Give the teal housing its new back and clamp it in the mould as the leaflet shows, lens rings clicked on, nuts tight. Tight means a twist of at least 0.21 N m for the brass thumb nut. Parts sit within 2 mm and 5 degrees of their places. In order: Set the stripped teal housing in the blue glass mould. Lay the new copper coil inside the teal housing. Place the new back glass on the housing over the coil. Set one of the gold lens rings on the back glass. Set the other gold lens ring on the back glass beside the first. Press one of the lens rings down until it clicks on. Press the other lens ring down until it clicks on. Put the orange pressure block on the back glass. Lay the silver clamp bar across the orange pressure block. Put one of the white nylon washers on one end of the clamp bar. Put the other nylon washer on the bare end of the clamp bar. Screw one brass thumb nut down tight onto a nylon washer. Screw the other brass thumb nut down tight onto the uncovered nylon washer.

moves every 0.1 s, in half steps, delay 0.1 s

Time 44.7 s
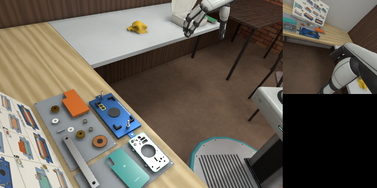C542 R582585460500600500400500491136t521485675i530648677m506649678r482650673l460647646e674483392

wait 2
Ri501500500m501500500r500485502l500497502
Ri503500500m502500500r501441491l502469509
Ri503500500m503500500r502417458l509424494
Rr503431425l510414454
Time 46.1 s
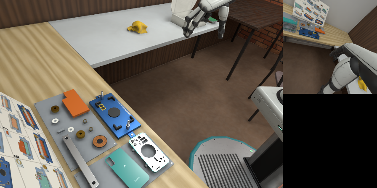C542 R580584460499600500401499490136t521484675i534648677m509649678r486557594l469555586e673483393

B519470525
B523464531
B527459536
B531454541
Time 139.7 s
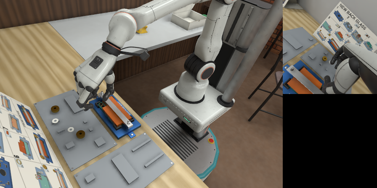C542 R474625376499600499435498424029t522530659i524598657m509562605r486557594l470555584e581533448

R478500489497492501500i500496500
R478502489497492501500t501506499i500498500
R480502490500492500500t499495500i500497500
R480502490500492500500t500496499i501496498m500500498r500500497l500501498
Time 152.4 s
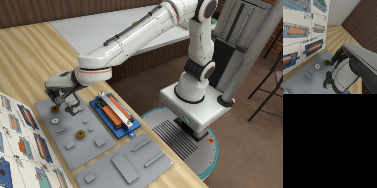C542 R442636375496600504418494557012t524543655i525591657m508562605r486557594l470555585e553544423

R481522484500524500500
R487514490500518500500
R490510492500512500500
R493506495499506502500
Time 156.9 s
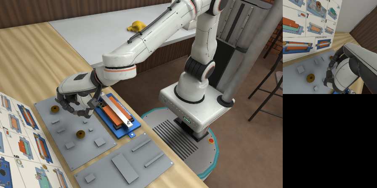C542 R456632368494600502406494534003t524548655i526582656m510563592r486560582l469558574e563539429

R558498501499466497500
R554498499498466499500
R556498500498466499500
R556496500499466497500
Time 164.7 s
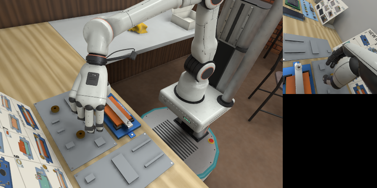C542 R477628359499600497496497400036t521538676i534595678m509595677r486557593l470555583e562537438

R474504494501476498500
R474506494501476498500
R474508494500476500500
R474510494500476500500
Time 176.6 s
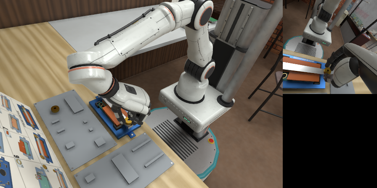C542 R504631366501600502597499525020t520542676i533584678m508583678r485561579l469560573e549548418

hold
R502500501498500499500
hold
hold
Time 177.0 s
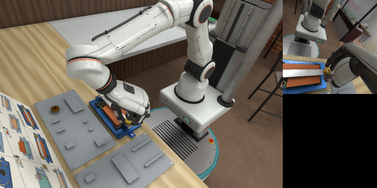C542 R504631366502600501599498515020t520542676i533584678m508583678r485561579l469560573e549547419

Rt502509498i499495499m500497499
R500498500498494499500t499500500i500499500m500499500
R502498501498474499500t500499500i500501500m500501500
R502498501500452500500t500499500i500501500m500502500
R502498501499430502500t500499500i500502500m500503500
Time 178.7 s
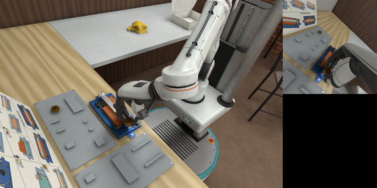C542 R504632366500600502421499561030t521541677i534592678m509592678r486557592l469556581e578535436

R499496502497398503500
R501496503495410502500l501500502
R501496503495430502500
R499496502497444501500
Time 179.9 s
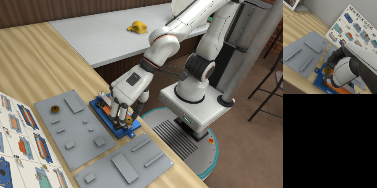C542 R503631366499600500428499430030t521540677i534592678m509592678r486557594l470556584e596534459

R497498501498462499500
R500498500498460499500
R498498499498458499500
R498498499498458499500
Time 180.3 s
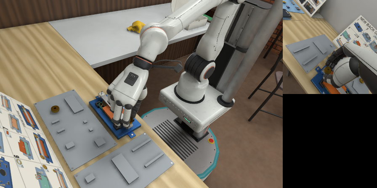C542 R503631366499600499451499413030t521540677i534592678m509592678r486557594l470556584e594534456

R498498499498458499500
R500498500499450497500
R499498502499438497500
R497500501499434497500
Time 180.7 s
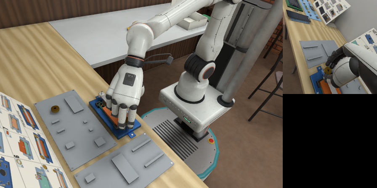C542 R503631366499600499483499401030t521540677i534592678m509592678r486557594l470556584e587533451

R497500501499424497500
R498500499501410498500
R498500499501412498500
R500502500501424496500
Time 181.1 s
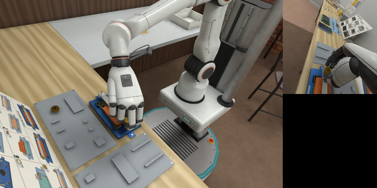C542 R503631366499600498540498408030t521540677i534592678m509592678r486557594l470556584e572535442

R500500500501446496500
hold
R499500502503494497500
hold
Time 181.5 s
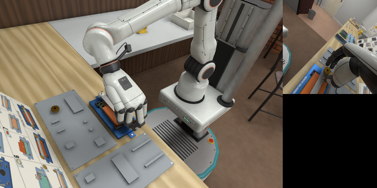C542 R503631365500600497573498431030t521540677i534592678m509592678r486557594l470556584e561538436

hold
R502500501500502500500t500506500i500495500m500494500
hold
R501498503500504500500t500501500i500495500m500494500
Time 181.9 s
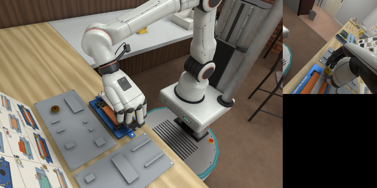C542 R503631366501600499573498432030t521541677i534592678m509592678r486557594l470556584e560538435

R501498503500508500500i500499500m500494500
R502500501500524500500t500503499m500499499
R501498503500546500500t501511498i499496499m500497498r500500498l500500499
R503498503500572500500t502518496i499493498m499495497r500500496l500500496
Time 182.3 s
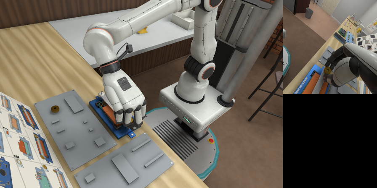C542 R503631365501600499569498428023t521541677i534588678m509585679r486557594l470556584e562537436

R503496503499590502500t503522494i499491497m499491496r500500496l501500496
R503496503499588504500r500500496l501501496
R504496501497578503500t504521494i498491497r500500496l501501496
R502496501497572503500t505520494r500501496
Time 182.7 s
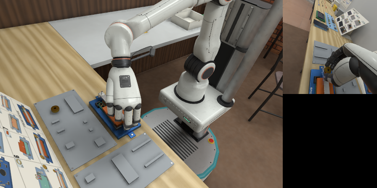C542 R503632366501600500513499401020t519545677i534586678m508585678r486557589l470556580e578534445

R502494501499562504500r500501496l500501497
R502496501499550504500r500501496l500501497
R502496501499544502500
R502496501501542503500r500501496l500501497
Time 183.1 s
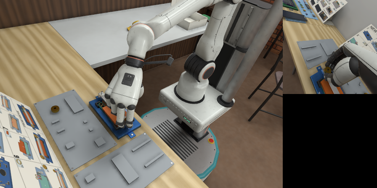C542 R503632366501600499467499405020t520545677i533586678m508585678r486558584l470558576e590533453

R502496501501542503500
R502496501499540502500
R502496501499538502500i499490497r499502499l500501499
R502496501501536503500
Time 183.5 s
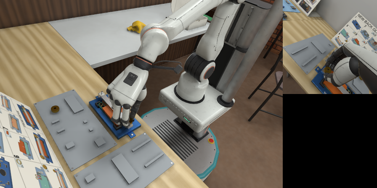C542 R503632366501600499443499418020t520545677i533587678m508585678r486559581l469559573e595534457

R501496498501536503500
R501496498501536503500
R500496500501536503500
R500496500500538500500
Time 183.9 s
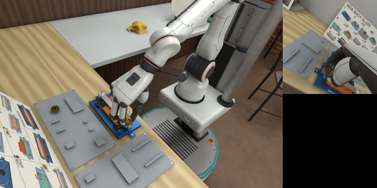C542 R503632366500600499420499440019t520545677i534587678m508585678r486560580l469560572e596534460

R501496498500544500500
R501496498502548501500
R500496500504550501500
R500496500502554501500
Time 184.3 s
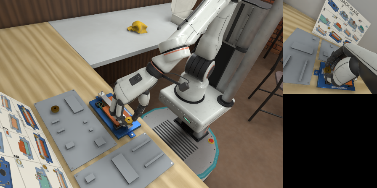C542 R503632367500600499405499468019t520545677i534587678m508585678r486560580l469560572e593534460

R501496498502570501500
R501496498502588501500
R501496498504596501500
R501496498504600501500
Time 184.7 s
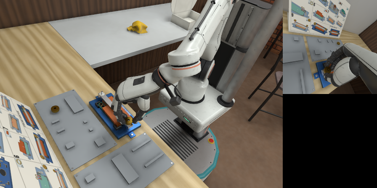C542 R504632367499600499402499521019t521545677i535587678m508585678r486560580l469560572e586533450

R501496498503604499500
R500496500503608499500
R500496500503610499500i497489497r500501499
R500496500501608498500
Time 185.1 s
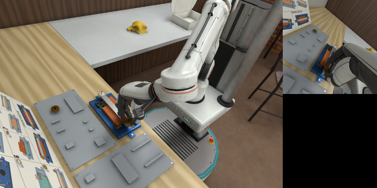C542 R504632366498600500445499583019t521545677i535587678m508584677r486560580l469560572e574537428

R500496500501608496500
R501496503500608496500
R501498503499610497500
R501498503499608497500
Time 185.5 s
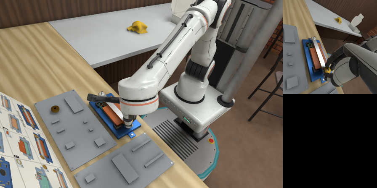C542 R504632366499600502513498599019t522545677i534587678m508584677r486561579l469560572e560545414

R501498503499606497500
R500498504499600497500i498489496m500494498
R500498504498590499500
R500498504496574499500
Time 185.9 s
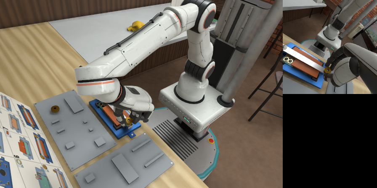C542 R504632365501600502585498553019t521544677i534586678m508583677r486561579l469560572e550549414

R501496503496552499500
R501496503496528499500
hold
R503498503498500499500
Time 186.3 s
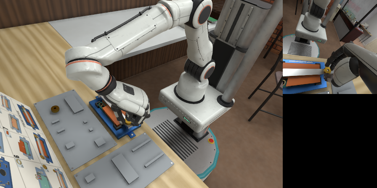C542 R504632365502600501599498515019t520544677i534586678m508584678r486561579l469560572e548547419

hold
hold
R501496503500498500500t503512497i499495498m500496498
R501496503500494500500t500501500i500499500m500499500
R503496503500474500500t500499500i500501500m500501500
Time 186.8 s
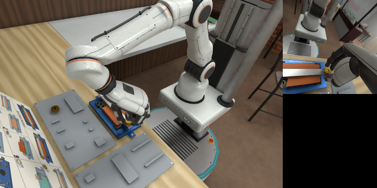C542 R504632365502600500599498516020t520544677i534586678m508584678r486561579l469560572e548547419

R503496503500452500500t500499500i500501500m500502500
R504498501500430500500t500499500i500502500m500503500
R504498501500412500500t500499500i500503500m500503500
R504498500502402501500t500497499i500504500m500504500
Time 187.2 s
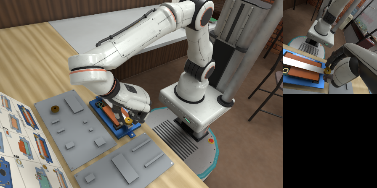C542 R504631366502600500588499548025t521540677i534588678m508586678r486561579l469560572e550548416

R504498501504394501500m500502500
R502498501504394501500m500502500r500500501l500500501
R501498503502392501500t500501500m500503500r500499502l500499502
R501498503502392501500t501502500r500497509l501497507
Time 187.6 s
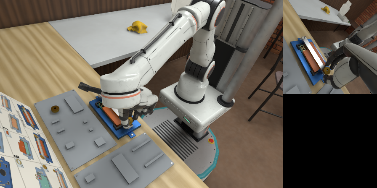C542 R504631366501600500530499595031t520538676i534591678m508589678r486561580l468560572e559546413

R499498502501390503500t501503500r500498506l501497509
R499498502501390503500l501499505
R499496504499392502500r500498505l500500504
R499496504499392502500
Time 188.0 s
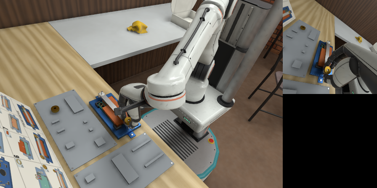C542 R504632366500600501460499592030t521540676i534592678m508592678r486558587l469556580e572538425

R499496504497396501500
R501498503497398501500r500500503l501499502
R501498503496400500500r500501502
R499496502495410502500
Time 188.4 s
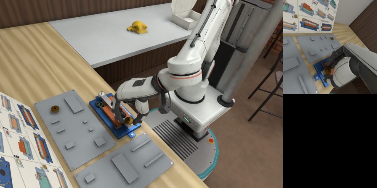C542 R503632366500600502403499526030t521541676i534592678m508592678r486556592l469556583e584533447

R499496502495430502500
R501496503496446500500
R501498503497452501500
R499496502497454501500
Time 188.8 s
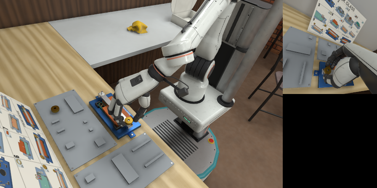C542 R503632366500600501404500471030t521541676i534592678m508592678r486557593l470556584e592534459

R499498502496456500500
R497496501496462500500
R497498501497464501500
R498498499498464499500
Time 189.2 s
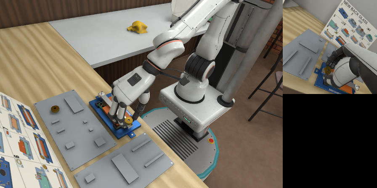C542 R503631366499600500419499441030t521541676i534592678m508592678r486557593l470556584e596534460

R499498502498464499500
R499498502498464499500
R497498501496464499500
R498498499496462499500
